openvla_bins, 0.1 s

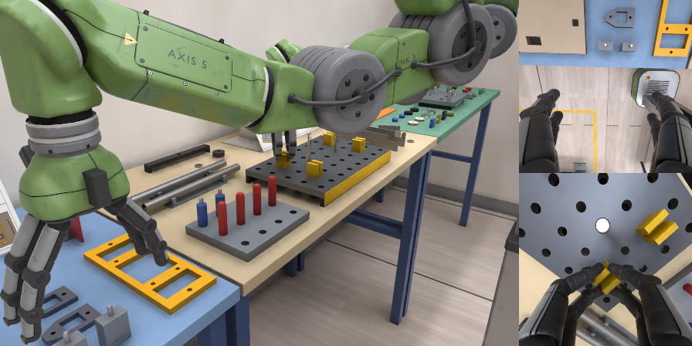R 65 -54 1136, 2 92 38, 11 38 -92, 4, tips 19 -9 146, 18 11 146, -18 11 146, -18 -9 146. L -175 114 440, 1 93 38, 63 -30 72, 126, tips 18 74 147, 18 -74 147, -18 -74 147, -18 74 147. Base. Camera 1322, -1 -93 -38

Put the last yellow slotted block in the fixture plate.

128 129 129 128 128 128 0 128 128 128 128 128 128 128 128 128 128 128 128 128 128 128 128 128 128 255 128 128 128 128 128 128 128 128 128 128 128 128 128 128 128
